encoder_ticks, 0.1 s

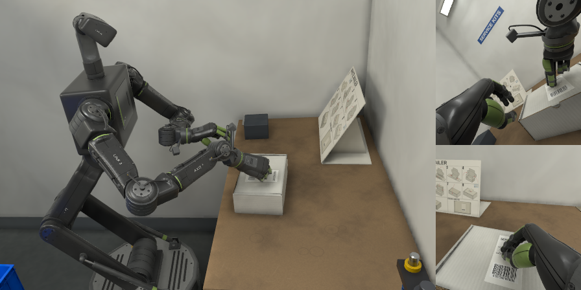R joints 49 45 -57 100 39 -51 81, 580 -150 101, 16 55 -82, 96 -28 0, 0, tips 16 41 124, 24 50 125, 6 49 124, -10 41 60, -21 40 55. L joints 43 8 -82 114 -40 -103 70, 456 -35 158, 71 12 -70, -70 -1 -71, 18, tips 15 -30 125, 24 -64 126, 6 -63 125, -10 -40 66, -21 -39 59. Torso joints 384. Base. Camera 531 -1350 884, -7 87 -48, 99 2 -11
2601,2565,1397,3185,2496,1471,2965,0,16,41,124,24,50,125,6,49,124,-10,41,60,-21,40,55,2536,2137,1109,3343,1589,874,2848,18,15,-30,125,24,-64,126,6,-63,125,-10,-40,66,-21,-39,59,384,0,0,2048

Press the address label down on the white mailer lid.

2596,2565,1395,3180,2496,1477,2963,0,15,45,123,23,48,125,6,49,124,-10,40,61,-20,40,56,2534,2221,1192,3457,1680,871,2828,18,15,-30,125,24,-64,126,6,-63,125,-10,-40,66,-22,-39,59,384,0,0,2048
